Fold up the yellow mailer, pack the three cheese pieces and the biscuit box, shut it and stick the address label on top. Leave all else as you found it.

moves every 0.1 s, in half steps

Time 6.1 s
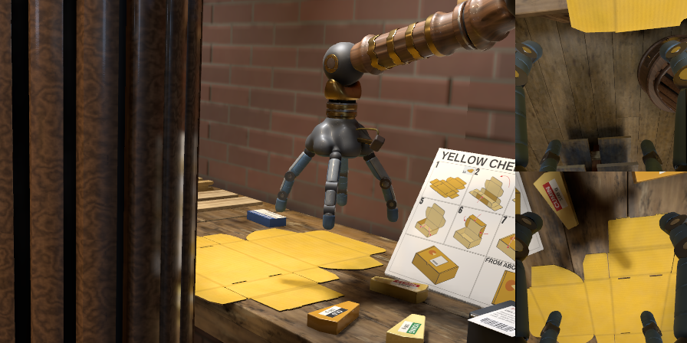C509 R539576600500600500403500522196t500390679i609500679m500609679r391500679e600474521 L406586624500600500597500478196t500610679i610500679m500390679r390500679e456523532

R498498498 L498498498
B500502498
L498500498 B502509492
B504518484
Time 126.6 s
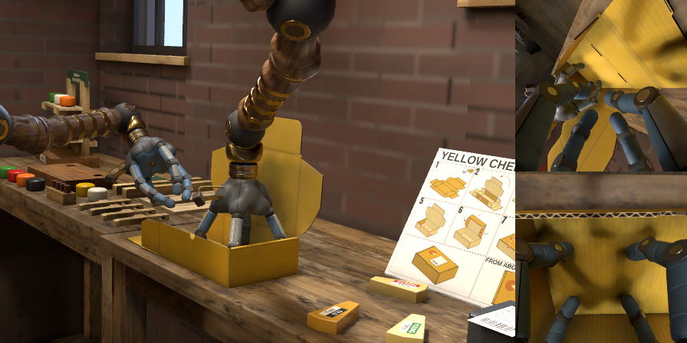C509 R493611621499600500513500599100t500438678i557500678m500557678r440499677e514483536 L451587674552557436462582542020t500520679i532500682m500480679r470500681e355545634

L519504521486480511500i490500498r509500498
L523506527484474513500i491500497r508500498
L525506529483472515500i494500498
L525506529483470515500
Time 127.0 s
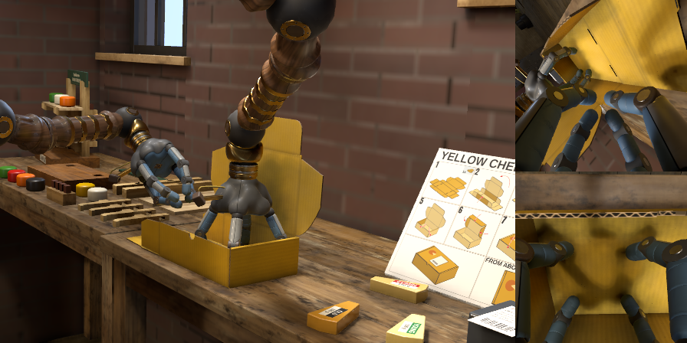C509 R493611621499600500513500599100t500438678i557500678m500557678r440499677e514483536 L456589680558554439448582524020t500520679i521500679m500480679r479500679e357544637

L525506529483470515500
L529506529481472515500
L533508531481472517500
L537510533481474519500
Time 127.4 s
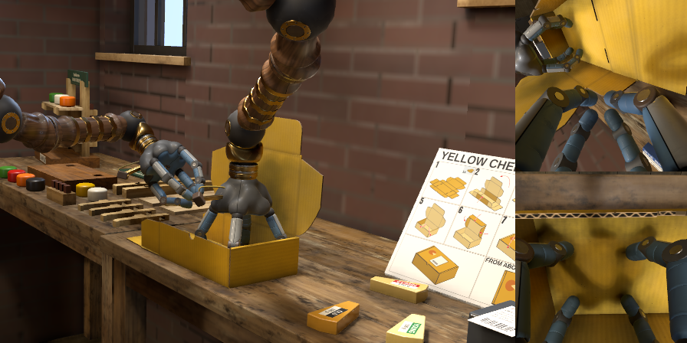C509 R493611621499600500513500599100t500438678i557500678m500557678r440499677e514483536 L462590687564553444436577499020t500520679i520500679m500480679r480500679e359542640

L543512530479476519500
L549516530477478519500
L555522526477478521500
L554534504483482517500
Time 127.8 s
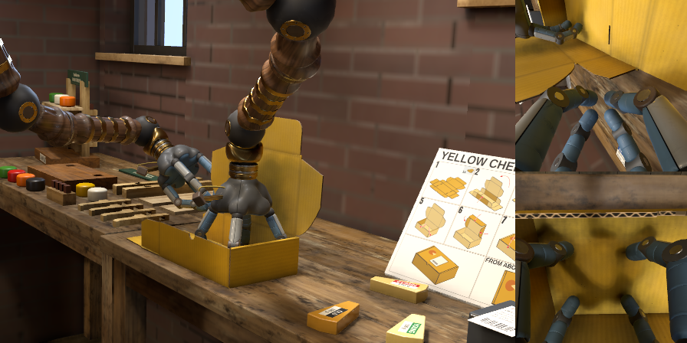C509 R493611622499600500513500599100t500438678i557500678m500557678r440499677e514483536 L473594694565552445428564475020t500520679i520500679m500480679r480500679e367535649

L551552468490490510500
L522550441
Rr500501502 L477528431
L449508426
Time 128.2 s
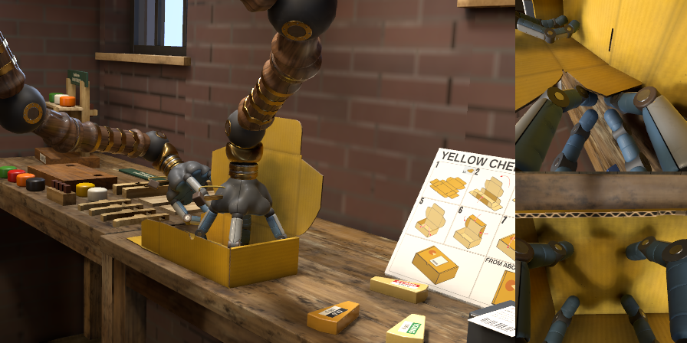C509 R493611622499600500513500599100t500438678i558500678m500557678r440499677e514483536 L477603684565553446426559469020t500519679i520500679m500480679r480500679e368538644

L449500422
Ri503500501 L465502417500496500500i500503500
L483502415500488500500i501505501
L499502422502478502500i502505501
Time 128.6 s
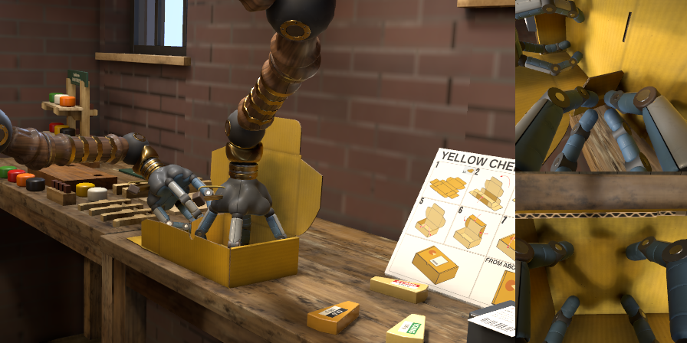C509 R493611622499600500512500599100t500438678i558500678m500557678r440499677e514483536 L469603668568554450427559466020t500519679i518501678m500480679r480500679e357548623

L512500436502470504500i504504502
L520498451502464504500i505500502
L525498461502462504500i503497501m501500501
L529498469502462506500i499496500m502499502
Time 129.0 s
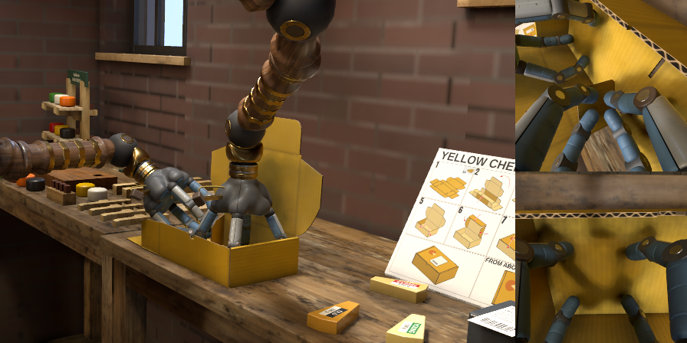C509 R493611621499600500513500599100t500438678i558500678m500557678r440499677e513483536 L473602657576557469436558449019t500519679i522503680m499481678r480500679e349552603

L533498479502462506500i498497499m503498502
L537498485502464504500m504498502
L536498489502464504500m503497501
L532500491502470502500
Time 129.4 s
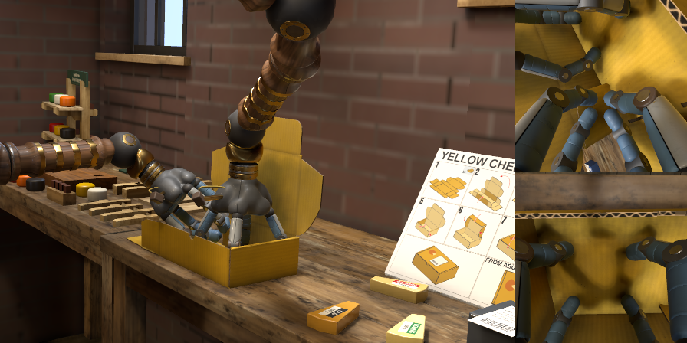C509 R493611621499600500513500599100t500438678i558500678m500557678r440499677e513483536 L479602654579561489448556435020t500519679i521500679m502480680r480500679e345553593

L524498493502478502500i499500500m499497500
L512492494500488502500m497497499
L498480496500500502500m495497499
L488464498500510504500m495497500
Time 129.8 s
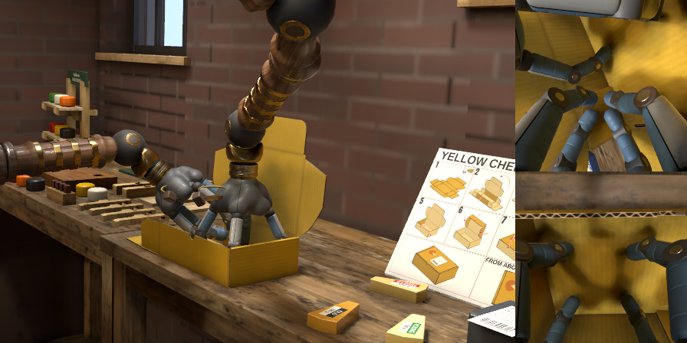C509 R493611621499600500513500599100t500438678i558500678m500558678r440499677e513483536 L483600653578562499455555430021t500519679i520500679m499479678r480500679e344553591

L478446497500518508500
L462438495500524508500m500500502
L442446496500526508500m503502501
L428464495500526506500
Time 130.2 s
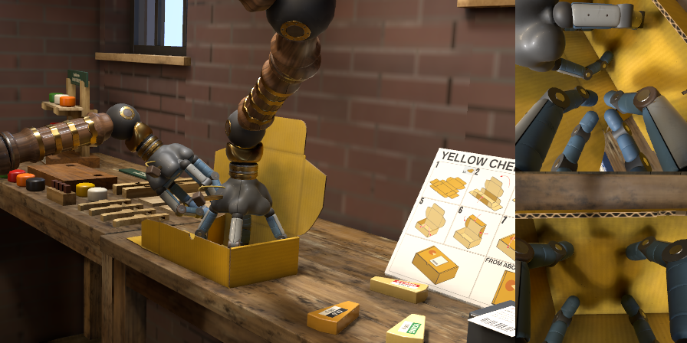C509 R493611621499600500513500599100t500438678i558500678m500557678r440499677e513483536 L474588652574566488443553438022t500519679i520500679m497478680r480500679e344553592

L424484497500522502500
L434496498500518500500
L452502498498514500500
L472502499m501500500
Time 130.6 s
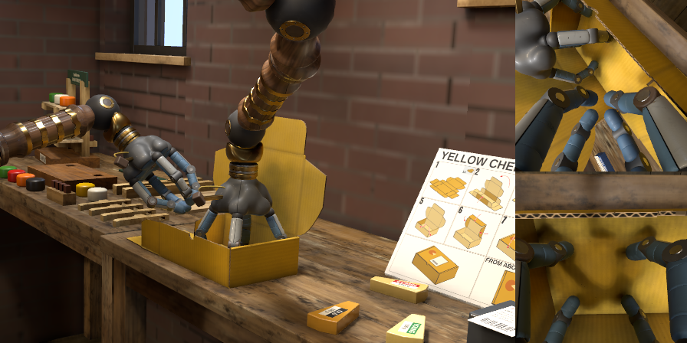C509 R493611621499600501513500599100t500438678i558500678m500558678r440499677e513483536 L460586650572567479435553446020t500519679i520500679m499480679r480500679e341553588

hold
L498500500500502502500
hold
hold
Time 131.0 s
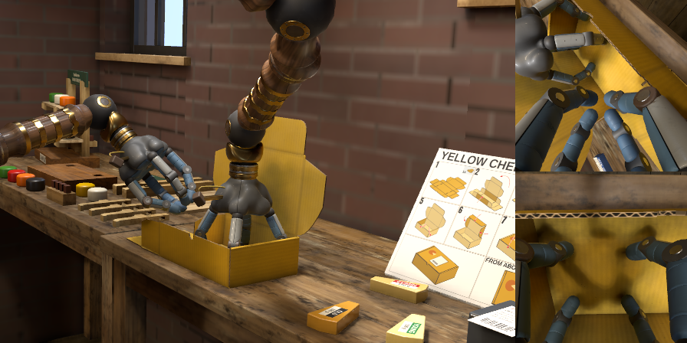C509 R493611621499600500513500599100t500438678i558500678m500558678r440499677e513483536 L459586651571567478434552447020t500519679i520500679m500480679r480500679e341553588

L484502499500504498500
L464502499500508498500e499498486
L440502500500514498500e499498484
L418502501498520498500
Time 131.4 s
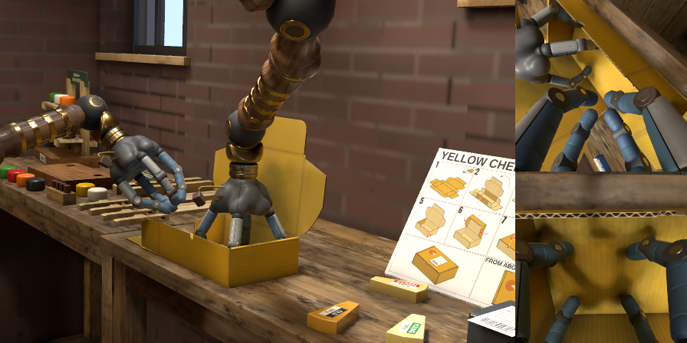C509 R493611621499600501513500599100t500438678i558500678m500558678r440499677e513483536 L451586650570566474431553451020t500519679i520500679m500480679r480500679e341552586

L404504500498522498500
L402510500498524498500
L422538495496526494500
L452566494494526492500
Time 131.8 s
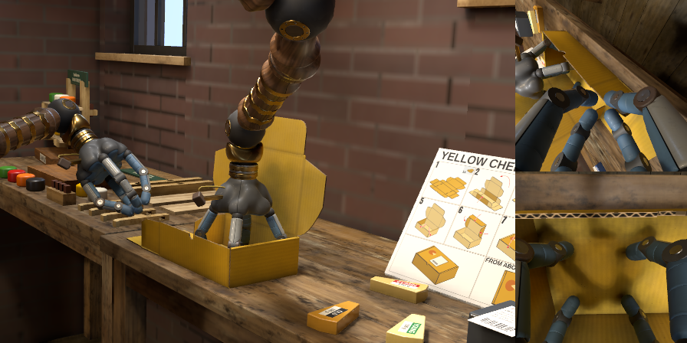C509 R493611621499600501513500599100t500438678i558500678m500558678r440499677e513483536 L431590649567563461426555462020t500519679i520500679m500480679r480500679e339552584

L496574502492526492500
L533564515494524492500
L561536528496522494500
L573512535496524498500
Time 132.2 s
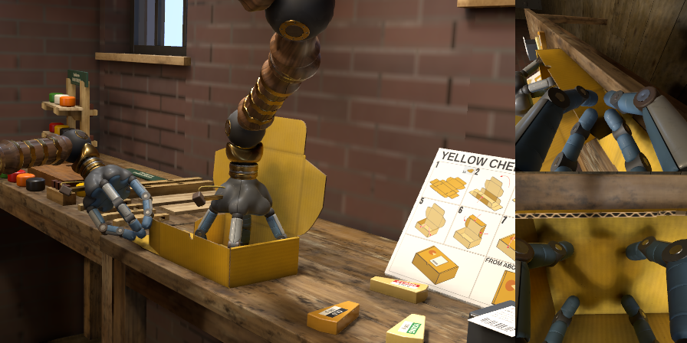C509 R493611622499600500513500599101t500438678i558500678m500558678r440499677e513483536 L436602652563556446424559473019t500519679i520500679m501481679r480500679e344553598

L579502529498528500500m498500500
L579500513502534502500m497499500
L572498495504536502500m496498500
L563498484504536502500m497496501
